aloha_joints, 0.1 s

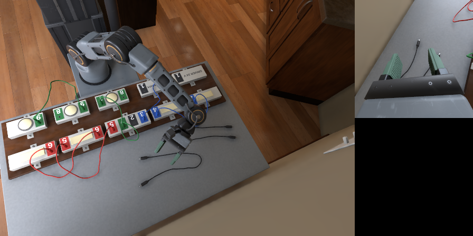R joints -31 45 72 -64 78 -65, 625 142 116, 43 -77 -47, -87 -49 0, 62. Torso joints 403. Base. Camera 774 31 867, -33 26 -91, 41 91 11
[-0.534, 0.792, 1.265, -1.119, 1.365, -1.129, 0.66, 0.403, 0.000, 0.000, 0.000]

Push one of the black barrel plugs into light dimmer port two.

[-0.511, 0.826, 1.233, -1.106, 1.382, -1.126, 0.23, 0.403, 0.000, 0.000, 0.000]
